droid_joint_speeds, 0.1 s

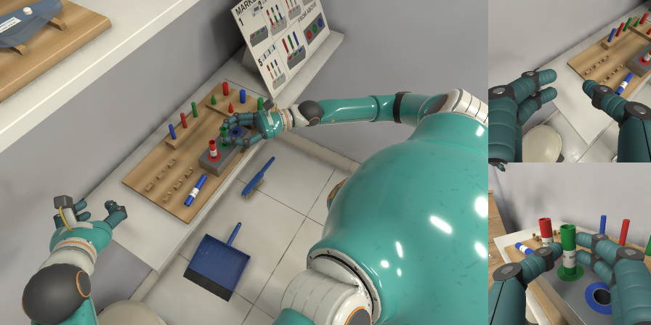R joints 47 49 -35 121 -128 14 -92, 506 5 88, 50 86 -3, 86 -50 0, 11, tips 0 -15 145, 12 13 146, -12 13 147. L joints -9 83 56 121 -76 56 -99, 474 372 223, 70 -43 -57, -54 -84 -2, 29, tips 0 24 145, 12 -23 146, -12 -22 146. Torso joints 378. Base. Camera 64 391 790, 40 -41 -82, -73 -69 -2

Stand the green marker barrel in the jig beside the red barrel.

[0.01, 0.01, -0.01, -0.01, 0.01, -0.02, 0.00, 1.00, 0.000, -0.055, 0.020, 0.000, 0.040, 0.015, 0.000, 0.045, 0.015, 0.00, 0.00, 0.00, 0.00, 0.00, 0.00, 0.00, 0.77, 0.000, 0.000, 0.000, 0.000, 0.000, 0.000, 0.000, 0.000, 0.000, 0.000, 0.000, 0.000, 0.00]
